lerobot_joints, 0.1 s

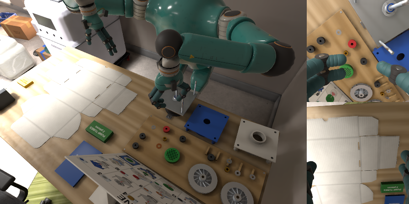R joints 116 77 -43 114 112 -115 -19, 439 -220 957, 0 0 -100, 0 100 0, 126, tips 0 -75 146, 12 74 147, -12 74 147. L joints 124 69 -66 99 104 -103 23, 524 180 904, -1 0 -100, -79 61 1, 43, tips 0 36 135, 12 -23 131, -12 -24 131. Torso joints 294. Base. Camera 882 392 1406, -51 -40 -77, -55 83 -7
{"right_j1.pos": 115.9, "right_j2.pos": 77.2, "right_j3.pos": -43.4, "right_j4.pos": 114.0, "right_j5.pos": 112.2, "right_j6.pos": -114.7, "right_j7.pos": -18.9, "right_grip.pos": 100, "right_thumb_x.pos": 0.0, "right_thumb_y.pos": -74.9, "right_thumb_z.pos": 145.6, "right_index_x.pos": 11.5, "right_index_y.pos": 73.6, "right_index_z.pos": 146.7, "right_middle_x.pos": -11.5, "right_middle_y.pos": 73.6, "right_middle_z.pos": 146.7, "left_j1.pos": 124.5, "left_j2.pos": 68.7, "left_j3.pos": -66.4, "left_j4.pos": 99.0, "left_j5.pos": 104.0, "left_j6.pos": -102.6, "left_j7.pos": 23.4, "left_grip.pos": 34, "left_thumb_x.pos": 0.0, "left_thumb_y.pos": 36.0, "left_thumb_z.pos": 135.4, "left_index_x.pos": 11.5, "left_index_y.pos": -23.4, "left_index_z.pos": 130.7, "left_middle_x.pos": -11.5, "left_middle_y.pos": -24.5, "left_middle_z.pos": 130.8, "t1.pos": 294.0, "forward.pos": 0.0, "left.pos": 0.0, "turn_left.pos": 0.0}

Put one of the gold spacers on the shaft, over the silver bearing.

{"right_j1.pos": 116.0, "right_j2.pos": 77.2, "right_j3.pos": -43.4, "right_j4.pos": 113.9, "right_j5.pos": 112.3, "right_j6.pos": -114.8, "right_j7.pos": -18.9, "right_grip.pos": 100, "right_thumb_x.pos": 0.0, "right_thumb_y.pos": -74.9, "right_thumb_z.pos": 145.6, "right_index_x.pos": 11.5, "right_index_y.pos": 73.6, "right_index_z.pos": 146.8, "right_middle_x.pos": -11.5, "right_middle_y.pos": 73.6, "right_middle_z.pos": 146.8, "left_j1.pos": 123.1, "left_j2.pos": 68.2, "left_j3.pos": -68.3, "left_j4.pos": 96.9, "left_j5.pos": 101.6, "left_j6.pos": -99.8, "left_j7.pos": 13.1, "left_grip.pos": 25, "left_thumb_x.pos": 0.0, "left_thumb_y.pos": 27.0, "left_thumb_z.pos": 129.4, "left_index_x.pos": 11.5, "left_index_y.pos": -20.7, "left_index_z.pos": 130.9, "left_middle_x.pos": -11.5, "left_middle_y.pos": -20.5, "left_middle_z.pos": 130.8, "t1.pos": 293.1, "forward.pos": 0.2, "left.pos": 0.1, "turn_left.pos": 0.0}
